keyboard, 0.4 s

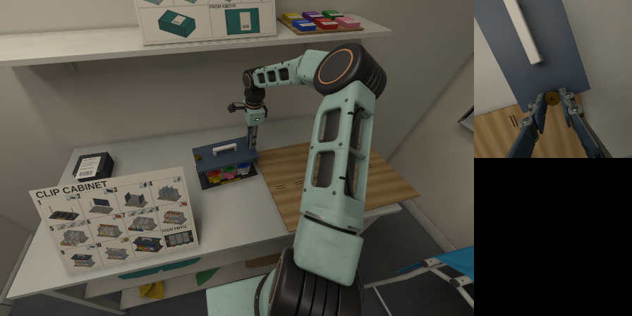R 60 592 641, 0 100 -1, -22 0 98, 25. Base. Head -12 47. Camera 741, 0 73 68, 100 0 0

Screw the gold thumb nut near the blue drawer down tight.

> e47 x6
